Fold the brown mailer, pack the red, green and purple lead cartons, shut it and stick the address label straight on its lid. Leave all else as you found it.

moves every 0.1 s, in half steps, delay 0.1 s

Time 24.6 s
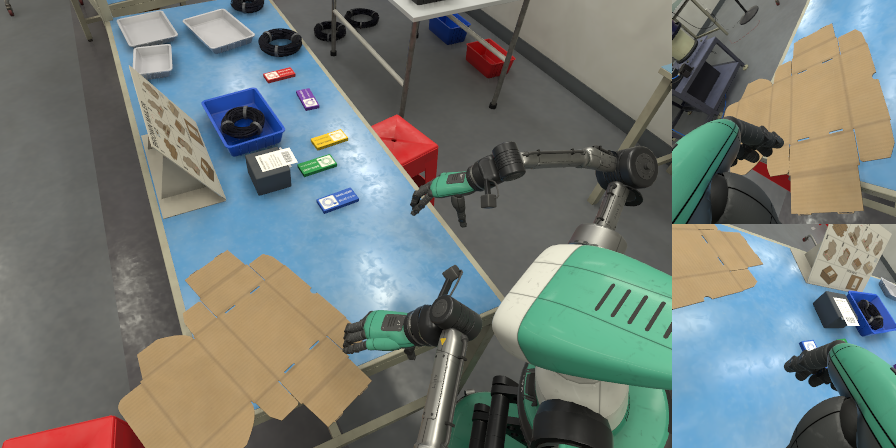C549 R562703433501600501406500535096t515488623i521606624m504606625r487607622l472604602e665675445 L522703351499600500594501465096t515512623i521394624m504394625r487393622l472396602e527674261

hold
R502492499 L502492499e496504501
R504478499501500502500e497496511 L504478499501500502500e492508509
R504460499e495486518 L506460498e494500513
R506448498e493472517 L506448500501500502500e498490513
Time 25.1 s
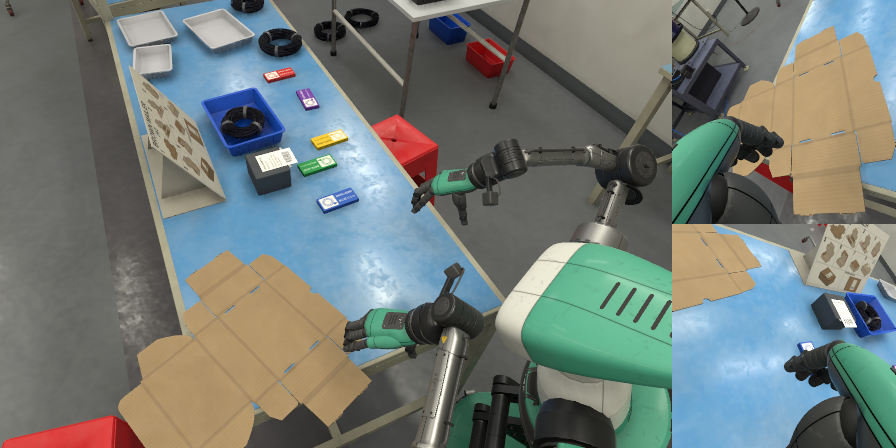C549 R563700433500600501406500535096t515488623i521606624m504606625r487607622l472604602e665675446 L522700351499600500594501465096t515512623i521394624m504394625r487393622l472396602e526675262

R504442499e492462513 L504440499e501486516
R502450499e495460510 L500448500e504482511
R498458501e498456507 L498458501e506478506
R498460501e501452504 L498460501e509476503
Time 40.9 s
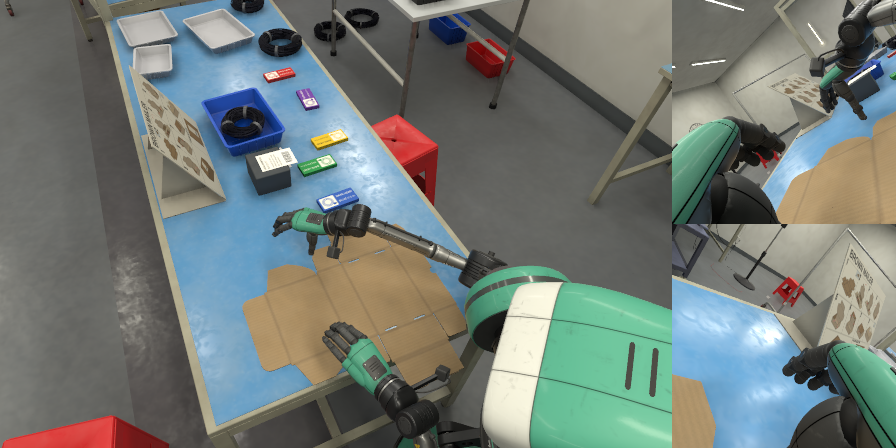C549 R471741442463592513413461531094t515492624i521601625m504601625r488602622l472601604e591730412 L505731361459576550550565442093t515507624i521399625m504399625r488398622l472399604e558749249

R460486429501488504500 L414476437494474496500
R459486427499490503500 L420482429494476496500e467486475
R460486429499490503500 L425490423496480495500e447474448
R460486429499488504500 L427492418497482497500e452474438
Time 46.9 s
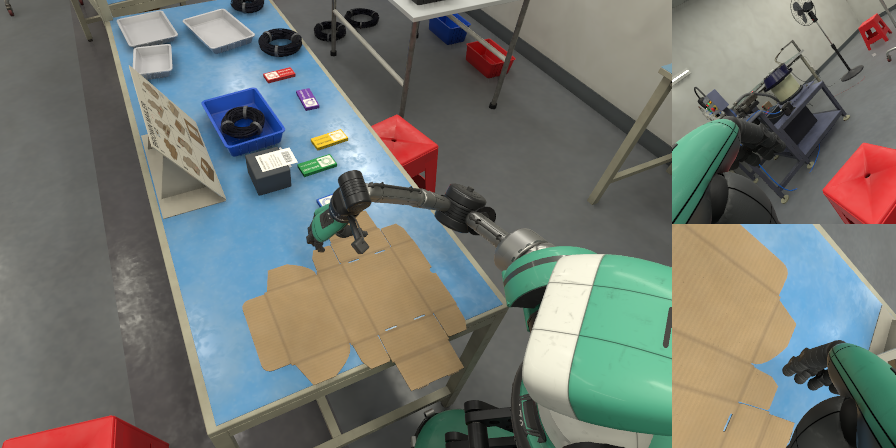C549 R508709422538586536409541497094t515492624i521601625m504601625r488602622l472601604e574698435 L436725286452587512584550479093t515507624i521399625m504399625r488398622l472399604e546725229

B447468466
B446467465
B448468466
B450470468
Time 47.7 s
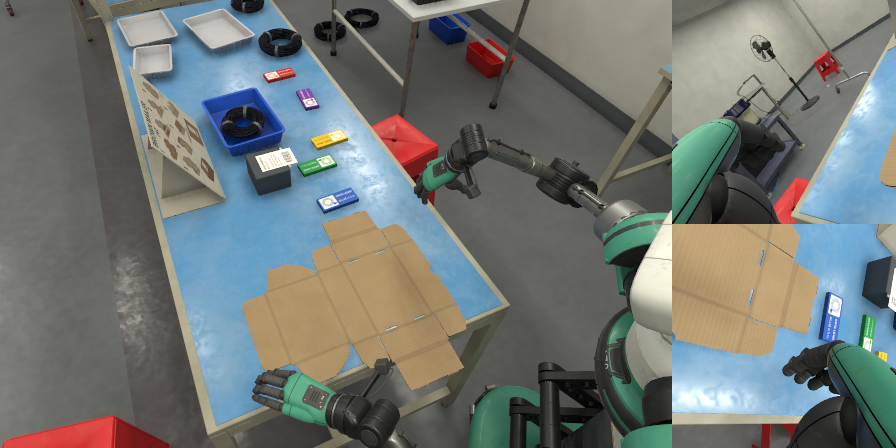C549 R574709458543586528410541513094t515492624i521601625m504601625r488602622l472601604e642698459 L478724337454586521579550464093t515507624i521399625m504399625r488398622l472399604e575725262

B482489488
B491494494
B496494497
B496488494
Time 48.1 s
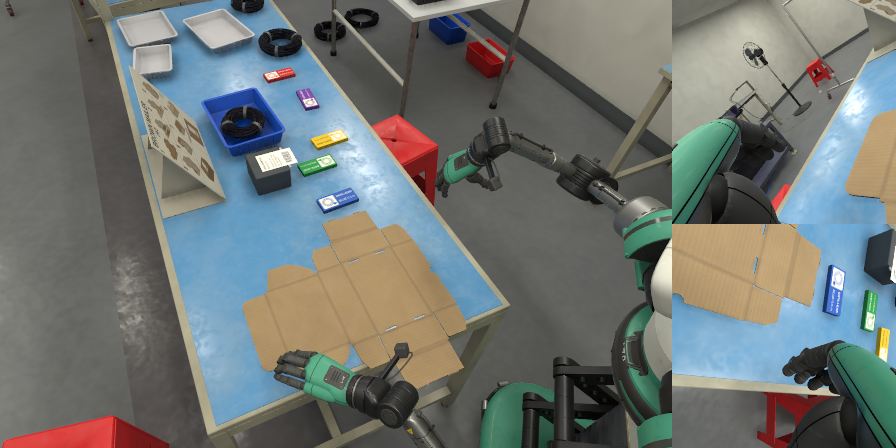C549 R585709463544586527410541516094t515492624i521601625m504601625r488602622l472601604e656698462 L486724344455586522578550462093t515507624i521399625m504399625r488398622l472399604e582725268

B492478488
B489467483
B486459479
B483455477
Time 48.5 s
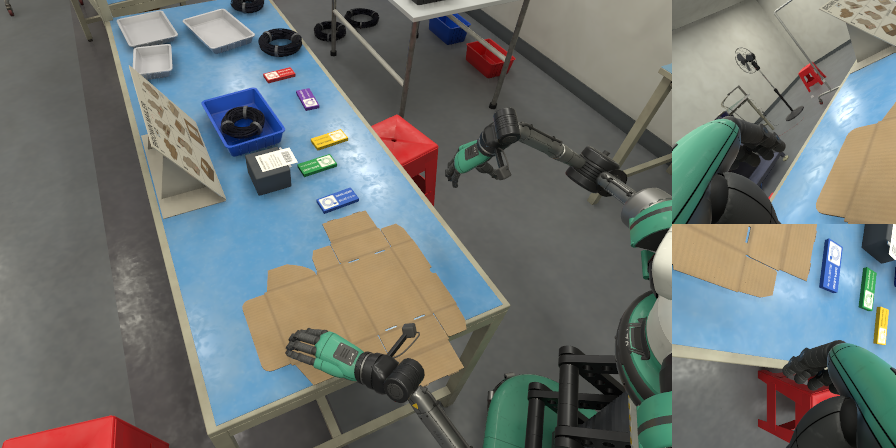C549 R596709474545586526411541520094t515492624i521601625m504601625r488602622l472601604e665698470 L492725360456587524576550459093t515507624i521399625m504399625r488398622l472399604e585725277

B482454475
B483455476
B485458478
B487465482
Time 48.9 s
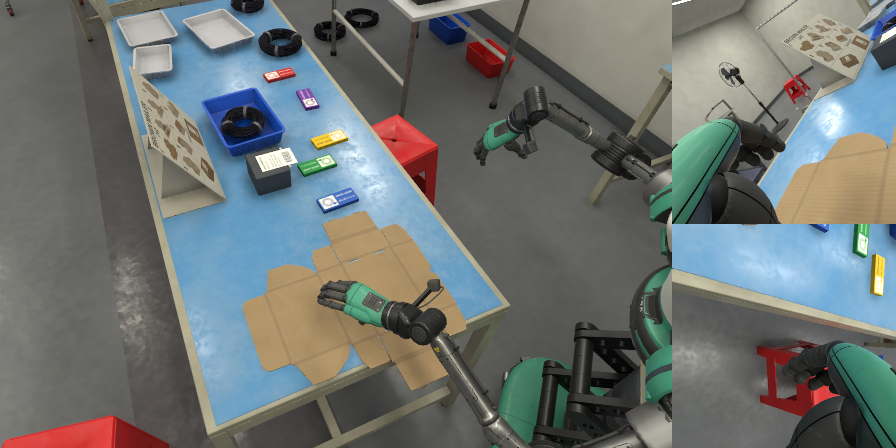C549 R619709495547586522412541525094t515492624i521601625m504601625r488602622l472601604e687698485 L508725388458587527573550454093t515507624i521399625m504399625r488398622l472399604e595725299

B491474486
B495484491
hold
hold
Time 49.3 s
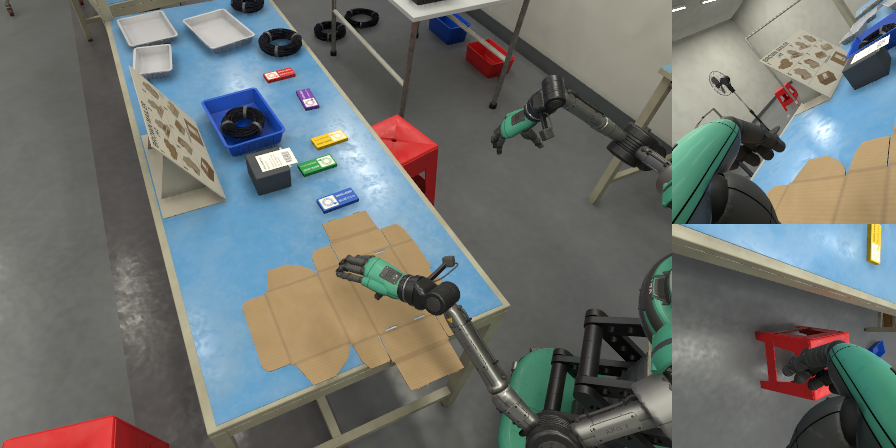C549 R631709505547586520413541529094t515492624i521601625m504601625r488602622l472601604e701698494 L516725402458587528571550451093t515507624i521399625m504399625r488398622l472399604e601725312

hold
hold
hold
hold
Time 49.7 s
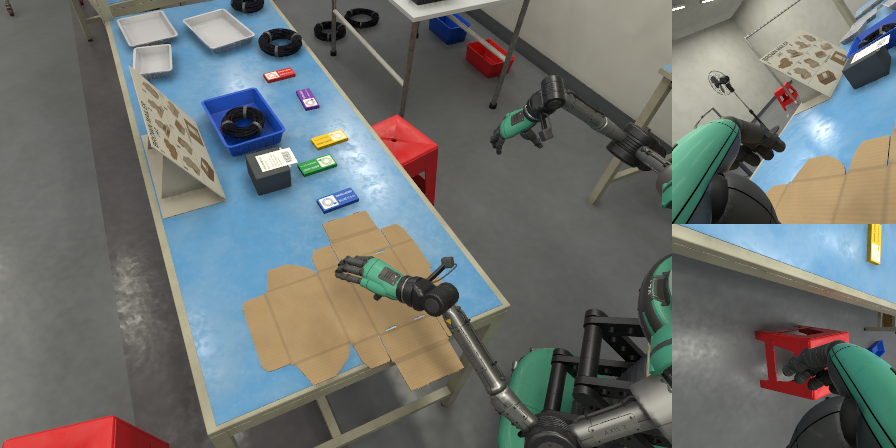C549 R631709505547586520413541529094t515492624i521601625m504601625r488602622l472601604e701698494 L516725402459587528572550451093t515507624i521399625m504399625r488398622l472399604e601725312

hold
hold
hold
hold
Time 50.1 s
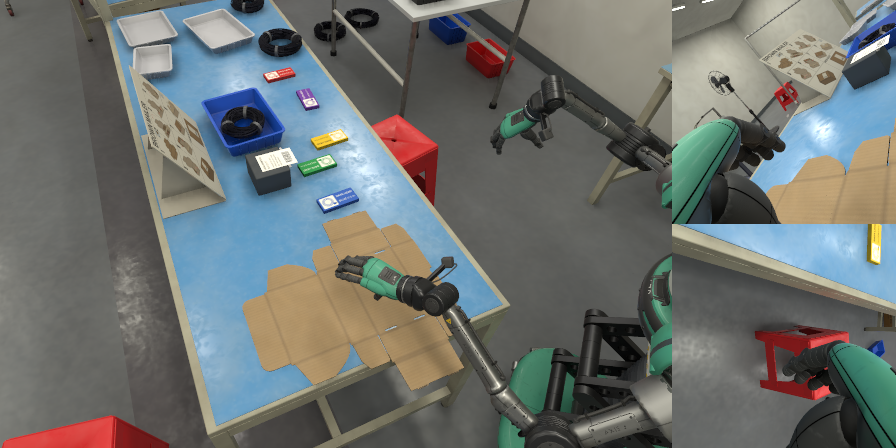C549 R631709505547586520413541529094t515492624i521601625m504601625r488602622l472601604e701698494 L516725402459587528572550451093t515507624i521399625m504399625r488398622l472399604e601725312

hold
R502486499e499494496 L502484499e507496508
R502468499501500502500e498478492 L502464499501500502500e517484520
R502454499e501462489 L502448499e523468524
R503456497e500458487 L501456497e524462524
R501470497e499468490 L499472498e521470520
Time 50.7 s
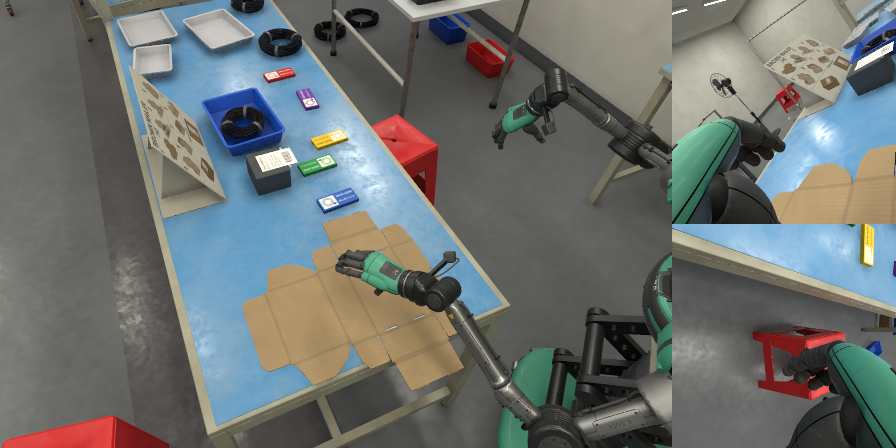C549 R631703505547586521413540529094t515492624i521601625m504601625r488602622l472601604e701694493 L516718402458586529571551451093t515507624i521399625m504399625r488398622l472399604e603722315

R496490501499500498500 L498496501499500498500e517490520
Le509504514
R498504501
hold
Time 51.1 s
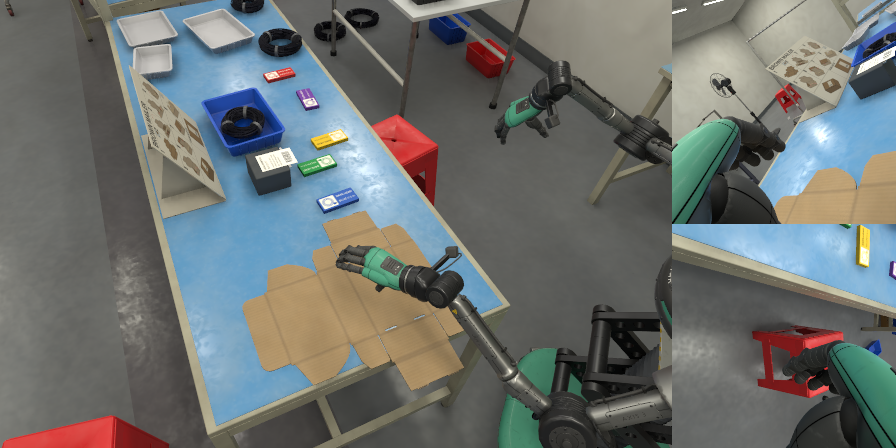C549 R631700505547586520413541529094t515492624i521601625m504601625r488602622l472601604e701689491 L516716402459587528572550451093t515507624i521399625m504399625r488398622l472399604e607719319

hold
R502496499
B500495505
L500500500 B501485516
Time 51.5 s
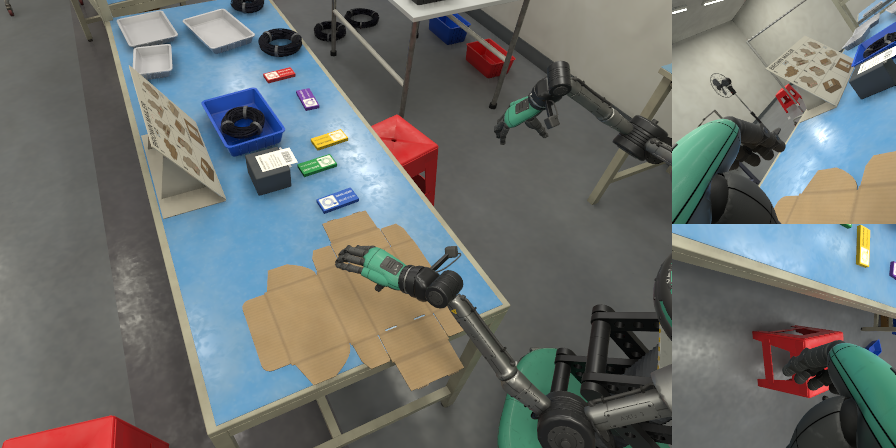C549 R631700505547586520413541529094t515492624i521601625m504601625r488602622l472601604e701690492 L516716402459587528571550451093t515507624i521399625m504399625r488398622l472399604e607719319

B502471529
B504460541
B505451551
B506445558
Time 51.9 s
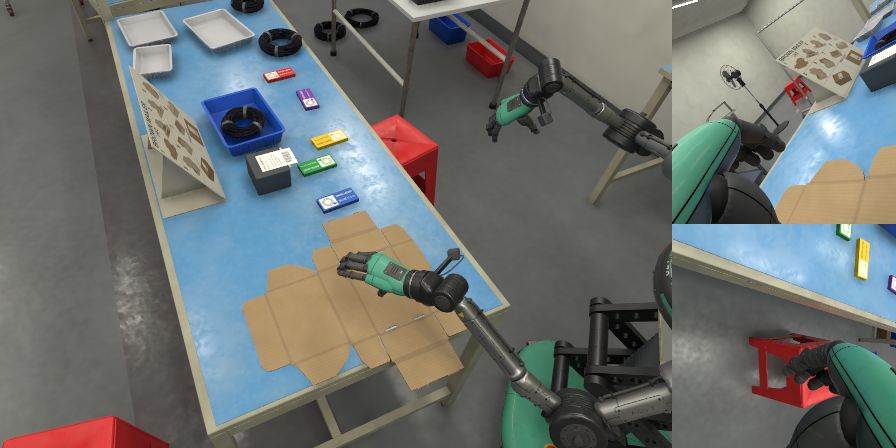C549 R624699509546586524411541522094t515492624i521601625m504601625r488602622l472601604e695689501 L517716397457586526575550457093t515507624i521399625m504399625r488398622l472399604e614719322

B506441561
B506441561
B506444558
B505451552
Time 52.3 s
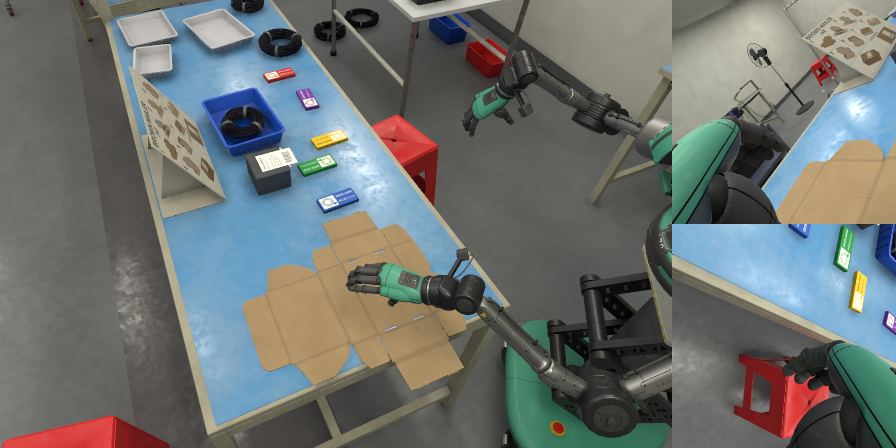C549 R609699517541586531409541507094t515492624i521601625m504601625r488602622l472601604e680689521 L522716389453586518581550470093t515507624i521399625m504399625r488398622l472399604e631719331

B504460542
B502472530
B501484516
B501492508
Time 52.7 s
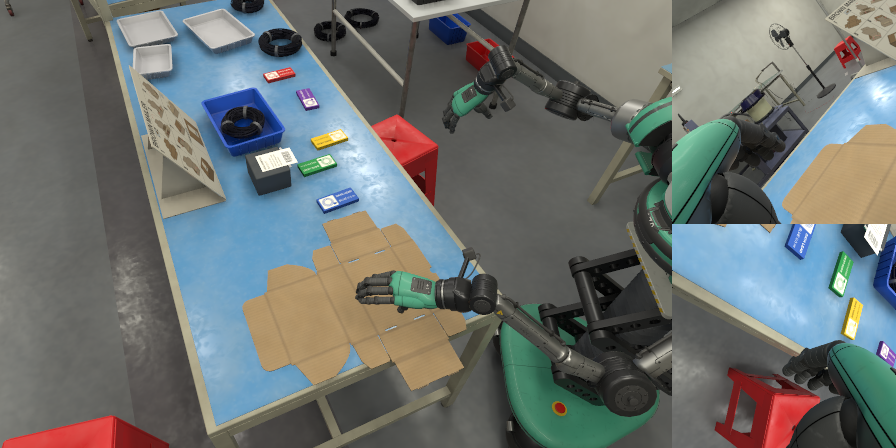C549 R596700521537586536409541495094t515492624i521601625m504601625r488602622l472601604e666689534 L526716383451587511584550480093t515507624i521399625m504399625r488398622l472399604e641719339

B502488512
B505476523
B508464535
B511454544
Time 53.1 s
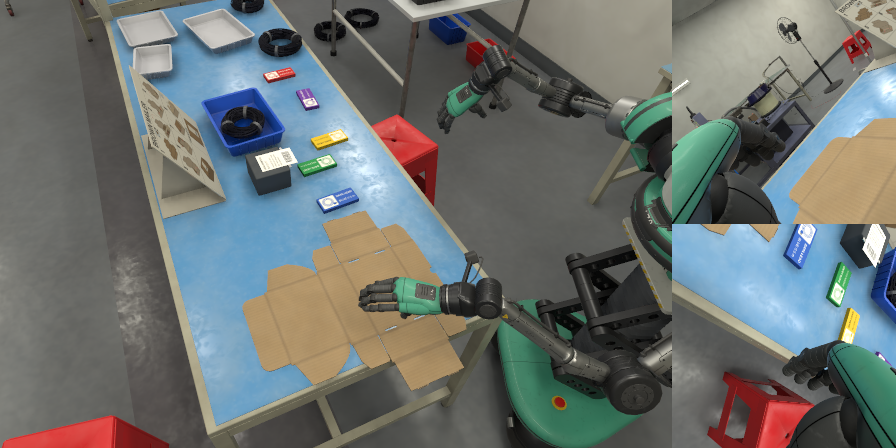C549 R591699520535586538409541491094t515492624i521601625m504601625r488602622l472601604e660689538 L528716379451586510585550485093t515507624i521399625m504399625r488398622l472399604e644719342

B513446553
B515440559
B516436564
B516434565
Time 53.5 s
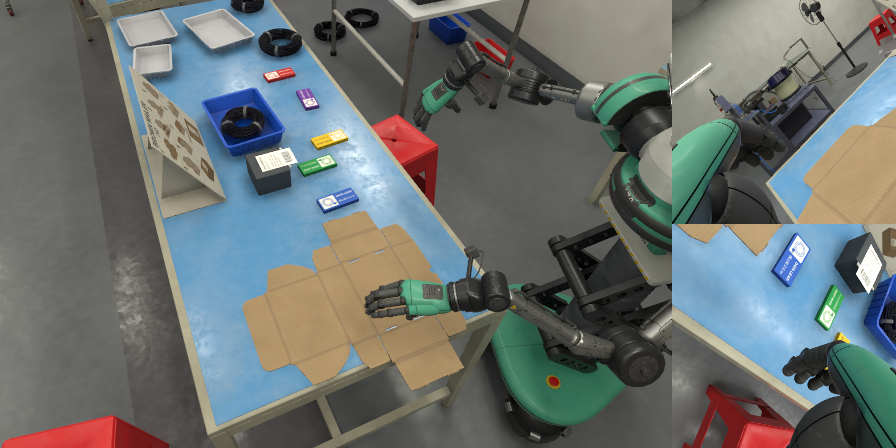C549 R576699525530586542411541480094t515492624i521601625m504601625r488602622l472601604e639689551 L530715377450586503586550495093t515507624i521399625m504399625r488398622l472399604e652719355

B516435564
B515439560
B514445554
B511453546
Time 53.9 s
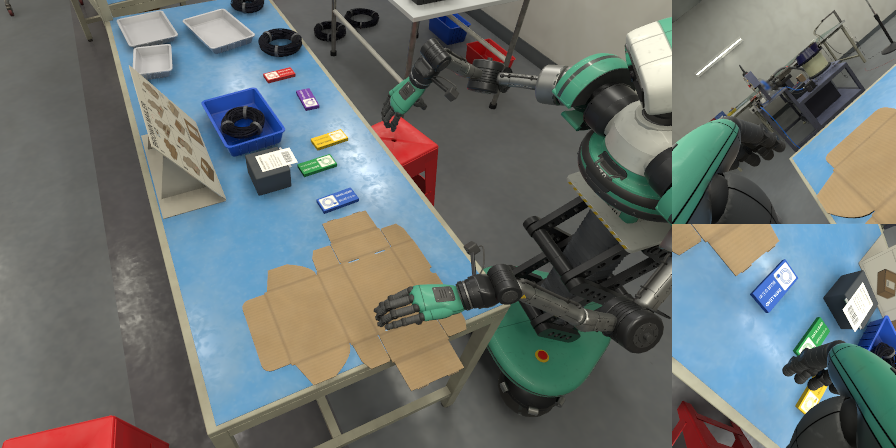C549 R553700526522586546416541464094t515492624i521601625m504601625r488602622l472601604e611689563 L535715373450586494586550511093t515507624i521399625m504399625r488398622l472399604e658719373

B508463536
B505475525
B503487513
hold
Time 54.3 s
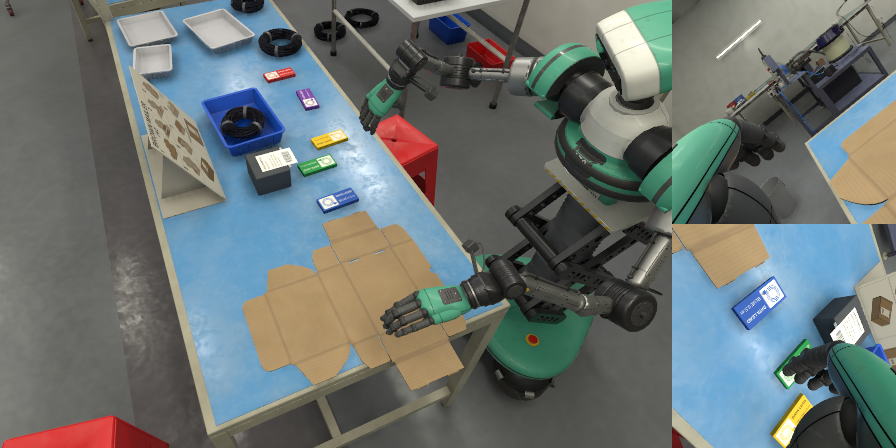C549 R537700524516586549421541454094t515492624i521601625m504601625r488602622l472601604e592689568 L538716370451587488584550521093t515507624i521399625m504399625r488398622l472399604e661719383

hold
hold
hold
hold
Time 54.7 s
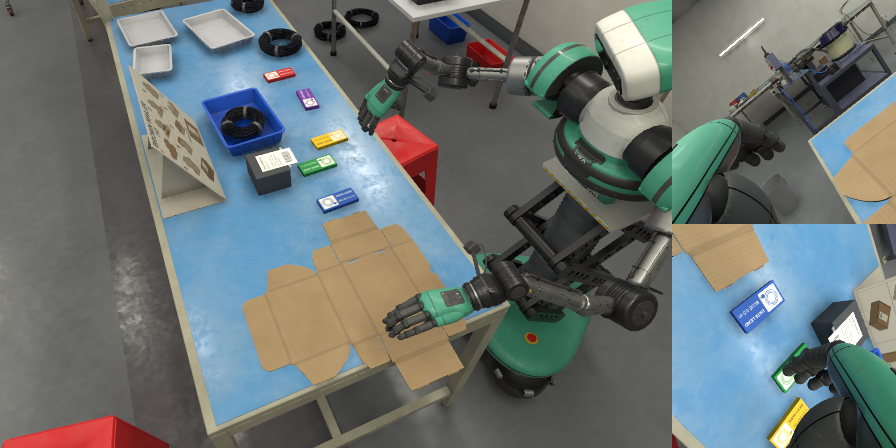C549 R536699523515586549422541453094t515492624i521601625m504601625r488602622l472601604e591689568 L539716368451586487583550523093t515507624i521399625m504399625r488398622l472399604e661719384

hold
hold
R481512462488500508500e497494499 L499504496
R463526426476500518500e494490496 L498510494501500497500
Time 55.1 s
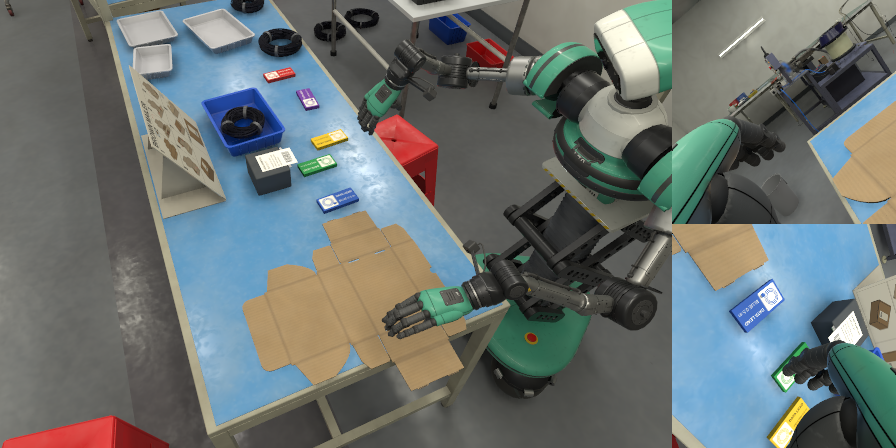C549 R536700523515586549422541453094t515492624i521601625m504601625r488602622l472601604e591689568 L539716369452587487584550522093t515507624i521399625m504399625r488398622l472399604e661719384

R453532408471500522500e491504486 L496514495501500496500
R453534408469500523500e493520477 L496514493501500496500
R453536408469500523500 L496514493
R453534408468500523500e497542463 L498510492501500497500
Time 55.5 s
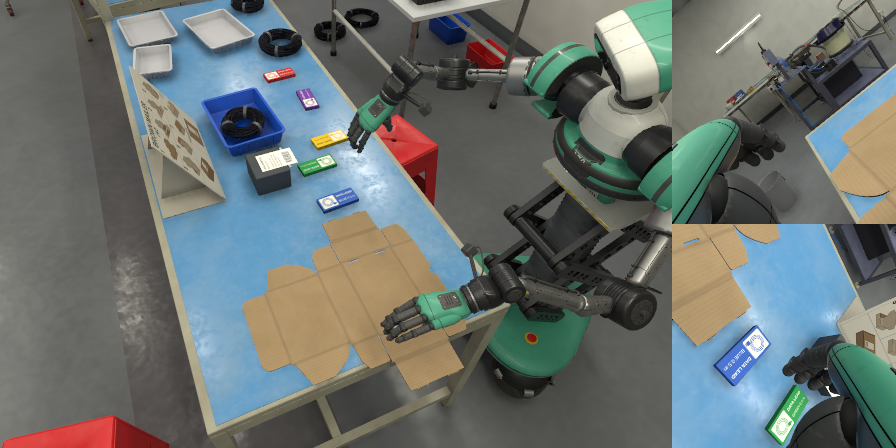C549 R527706506503594533418521447094t515492624i521601625m504601625r488602622l472601604e589690565 L538718368454588488585548523093t515507624i521399625m504399625r488398622l472399604e660719384

R453536408468500523500e499546458 L498512494
R453536408469500523500 L498512494501500496500
R453536408469502523500 L496512495
R455538407469502523500 L496512493501500496500
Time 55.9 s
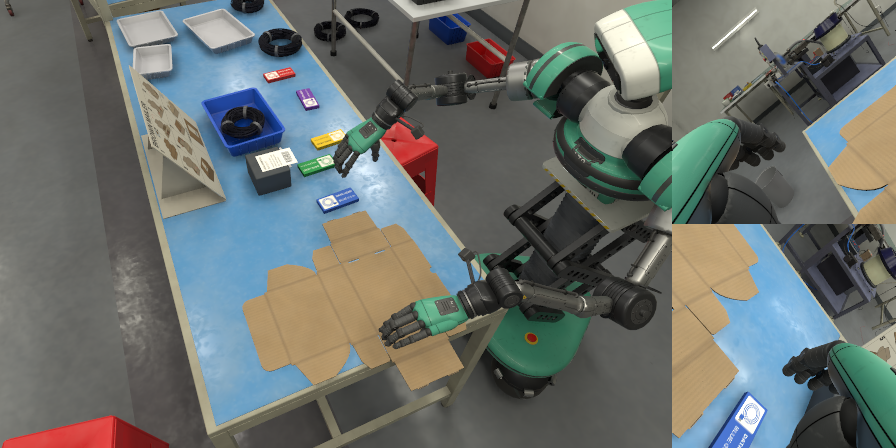C549 R516713487489599512416497445094t515492624i521601625m504601625r488602622l472601604e589698556 L538721366456589488586546523093t515507624i521399625m504399625r488398622l472399604e660718384

R455538407468500525500 L496512493
R453536406468500525500 L498512494501502497500
R453538408469500523500 L498514494501502497500
R457536413471500522500 L498510492501500496500
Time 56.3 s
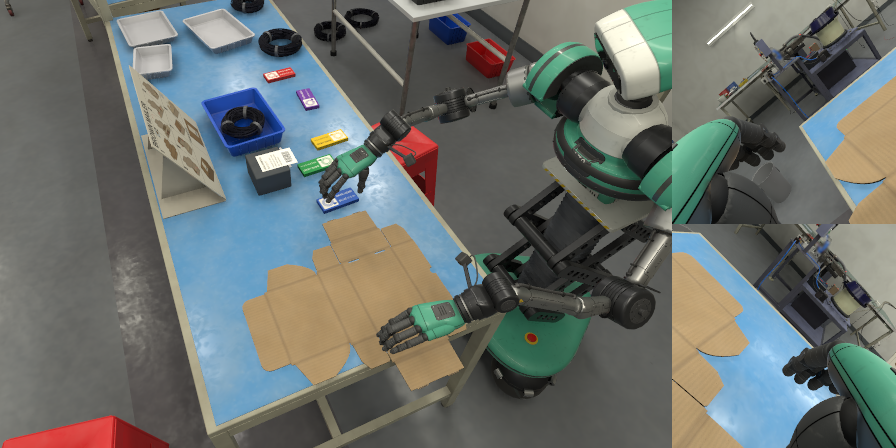C549 R506721467473596491418473449094t515492624i521601625m504601625r488602622l472601604e589706546 L537724365458590489587544523093t515507624i521399625m504399625r488398622l472399604e659717384

R475524443480500515500 L499508496
hold
R499498498 L501498502
R500498500
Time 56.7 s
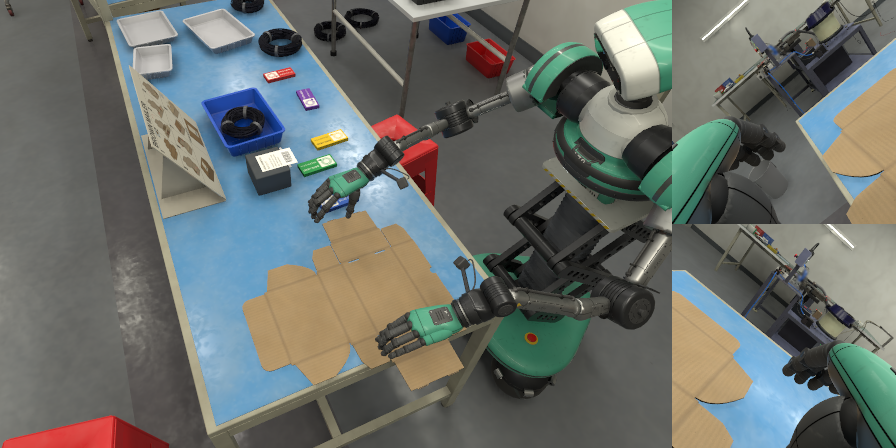C549 R499726454465591479422459454094t515492624i521601625m504601625r488602622l472601604e590711538 L537726364459591490588542523093t515507624i521399625m504399625r488398622l472399604e658717384

R500500500501500502500
hold
hold
hold
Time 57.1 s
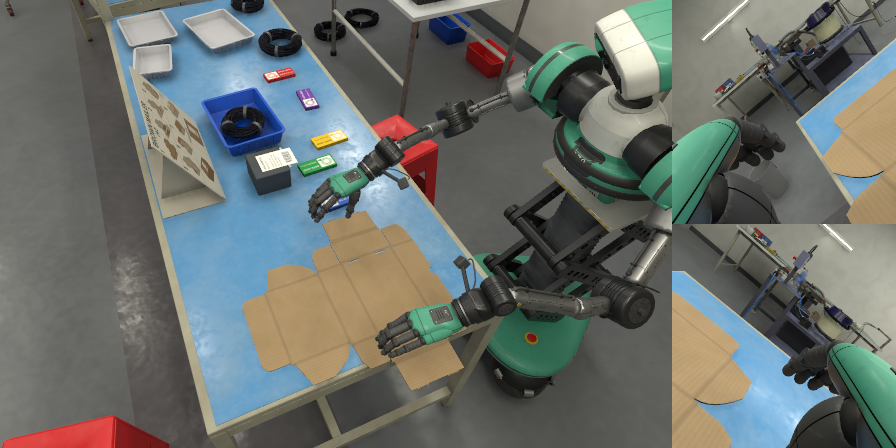C549 R499726454464591479422458454094t515492624i521601625m504601625r488602622l472601604e591711538 L537726364459591489588542523093t515507624i521399625m504399625r488398622l472399604e658717384

hold
R500498500
R498498501 L500498500
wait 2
L501498502
hold
R486514496497500505500 L486514496498500507500
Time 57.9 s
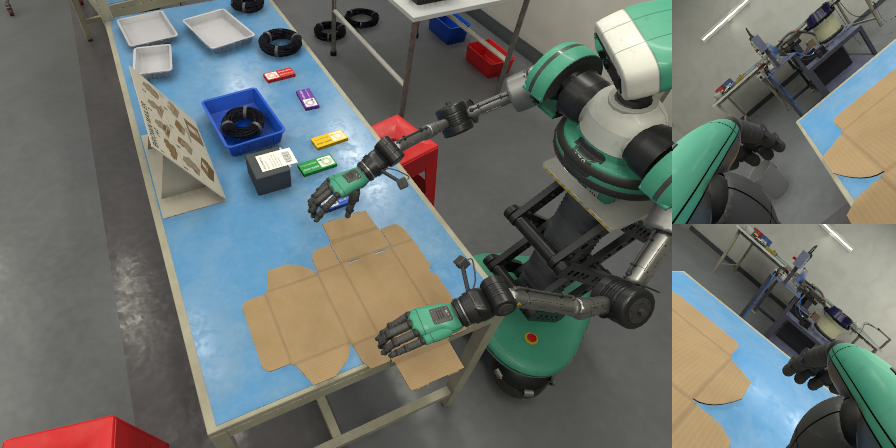C549 R499725454463591479422458454094t515492624i521601625m504601625r488602622l472601604e591711538 L536725364459591489588542523093t515507624i521399625m504399625r488398622l472399604e658717384

R460542488492500513500 L459542484497500516500
R441566481489500518500 L442566477496500520500
R439572480489502518500 L440570477494500521500
R455566483490502516500 L455564483495500516500
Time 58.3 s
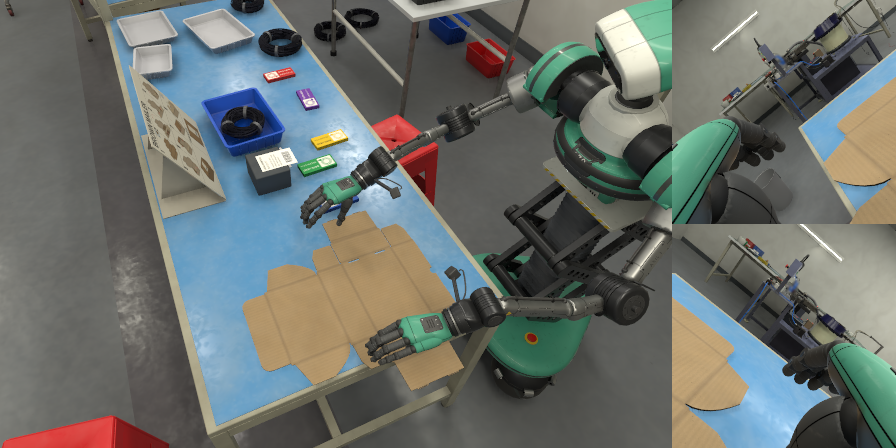C549 R492733452457587475425450456094t515492624i521601625m504601625r488602622l472601604e591712534 L529733362452587488584550522093t515507624i521399625m504399625r488398622l472399604e655717387

R476556491495500510500 L474554490495498512500
R491548497497500505500 L488546495
R496544501 L497544499499500503500
R500534500 L499532498
